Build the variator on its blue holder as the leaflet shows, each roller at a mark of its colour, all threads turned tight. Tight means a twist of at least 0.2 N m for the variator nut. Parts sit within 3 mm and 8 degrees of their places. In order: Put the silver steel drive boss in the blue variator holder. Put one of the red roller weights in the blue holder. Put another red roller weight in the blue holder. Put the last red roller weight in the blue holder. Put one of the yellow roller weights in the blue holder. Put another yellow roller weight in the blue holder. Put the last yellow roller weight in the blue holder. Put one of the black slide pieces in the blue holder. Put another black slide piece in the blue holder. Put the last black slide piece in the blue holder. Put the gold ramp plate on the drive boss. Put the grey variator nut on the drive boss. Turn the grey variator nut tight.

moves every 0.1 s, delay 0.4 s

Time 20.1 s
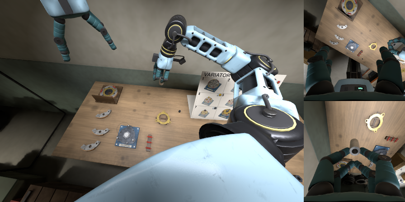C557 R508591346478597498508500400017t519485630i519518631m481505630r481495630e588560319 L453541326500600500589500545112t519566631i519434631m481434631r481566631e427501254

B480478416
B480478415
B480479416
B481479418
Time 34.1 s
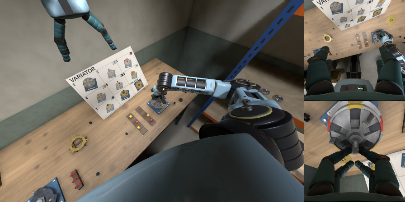C557 R509635356490591540403500475015t518485631i519517631m481509631r481490630e588579312 L453541326500600500589500545112t519566631i519434631m481434631r481566631e427502255

R499498500i500508501r500499500
R499491499i500508501r500499500
R499482497500500500500e501492504
R496474489500496500500i500508502
R492471477500492500500t500498500i500508502m500503501r500497500
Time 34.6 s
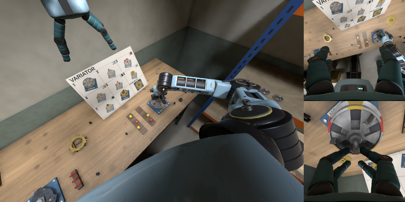C557 R509635356490591540403500475022t518482631i519520630m481517631r481483631e588579312 L452541326500600500589500545112t519566631i519434631m481434631r481566631e427502255

R486475459500485500500i500497501
R482481444500479500500i500493500r500498500
R478490434500475500500i500492499
R477499430500474500500
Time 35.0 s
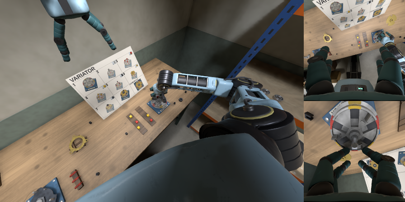C557 R509631355489591539404500473029t518482631i519527631m481517631r481482631e588578312 L452541326500600500589500545112t519566631i519434631m481434631r481566631e427502255

R477511431499474500500
R478521436499476500500
R482527448499480500500
R487527462500486500500
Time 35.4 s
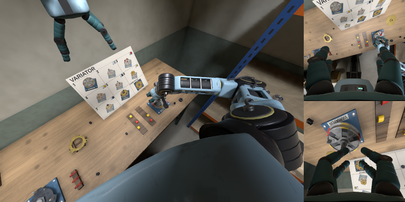C557 R503625339481591537411500454026t518480631i519522632m481520631r481480631e590576312 L453541326500600500589500545112t519566631i519434631m481434631r481566631e427502255

R493524477500491500500
R497518488
R499511494
R499506497
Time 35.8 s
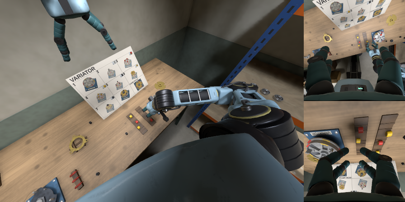C557 R497632319473591530426500433024t518480631i519520631m481520631r481480631e587583310 L453541326500600500589500545112t519566631i519434631m481434631r481566631e427502255

hold
hold
hold
hold
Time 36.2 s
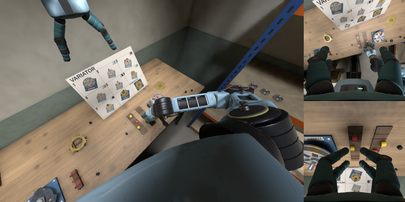C557 R496637316472591529429500430024t518480631i519520631m481520631r481480631e587584309 L453541326500600500589500545112t519566631i519434631m481434631r481566631e427502255

hold
R501508499500502500500e499500501
R501517499500504500500t500505500i500495500m500494500r500505500
R501522499500504500500
R501521498t500505500i500495500m500494500r500505500
R500516498t500505500i500495500m500494500r500505500
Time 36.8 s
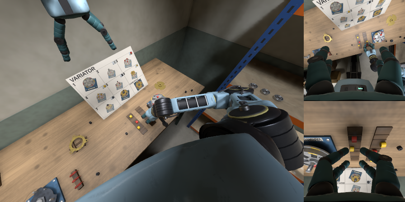C557 R496637316472591529429500430024t518480631i519520631m481520631r481480631e587585309 L453541326500600500589500545112t519566631i519434631m481434631r481566631e427502255

R500511498t500505500i500495500m500494500r500505500
Rt500505500i500495500m500494500r500505500
Rt500501500i500499500m500494500r500505500
Ri500501500m500494500r500505500
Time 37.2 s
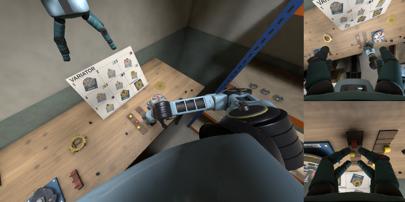C557 R496644316473591530426500432013t518486631i519515631m481514631r481485631e587586308 L453541326500600500589500545112t519566631i519434631m481434631r481566631e427502255

Rr500505500
Rt500502499i500497499m500498499r500501499
Rt500505498i500491497m500494497r500505497
Rt500508497i500486495m500489494r500510495
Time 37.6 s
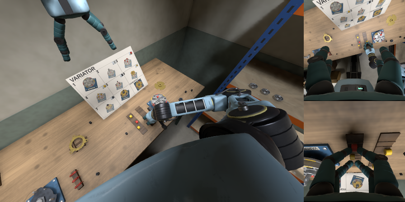C557 R496645316473591530426500433010t518487632i519514632m481508632r481490631e587587308 L453541326500600500589500545112t519566631i519434631m481434631r481566631e427502256

Rt500510496i500484494m500487493r500513494
hold
hold
R500492499
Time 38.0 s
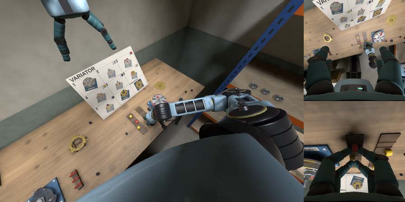C557 R496646316473591530426500433010t518488631i519514631m481505631r481492631e587587307 L453541326500600500589500545112t519566631i519434631m481434631r481566631e427502255

R500483500500499500500
R502471504500490500500
R504463510500479500500
R507460518500464500500
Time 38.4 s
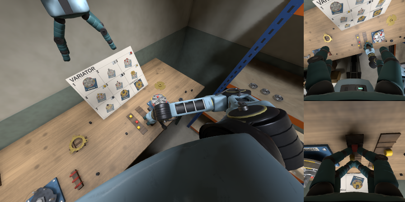C557 R496646316473591530426500433009t518489631i519514631m481504631r481493630e587587307 L453541326500600500589500545112t519566631i519434631m481434631r481566631e427502255

R509462523500452500500
R510470528500445500500
R510478530500441501500
R509485532500440501500
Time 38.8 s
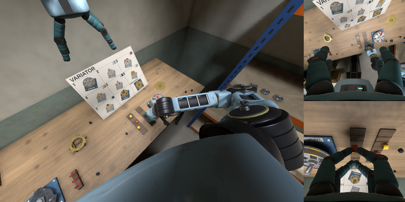C557 R497637318469591526435500424009t518489631i519514631m481504631r481493630e589583309 L453541326500600500589500545112t519566631i519434631m481434631r481566631e427502255

R508490532500439501500
R508491531499440501500
R507492528499442501500
R506496523499450502500
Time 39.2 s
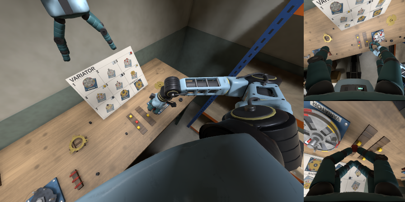C557 R500629326461592506486500401009t518489631i519514631m481504631r481493630e596570310 L453541326500600500589500545112t519566631i519434631m481434631r481566631e427502255

R505501517500460502500
R503506510500474501500
R502509504
R500507501501494500500
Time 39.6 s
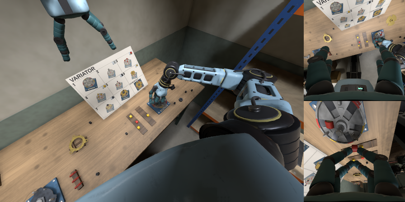C557 R503627336466592479551499414009t518489631i519514631m481504631r481493630e590570314 L453541326500600500589500545112t519566631i519434631m481434631r481566631e427502255

hold
R500502499
hold
hold
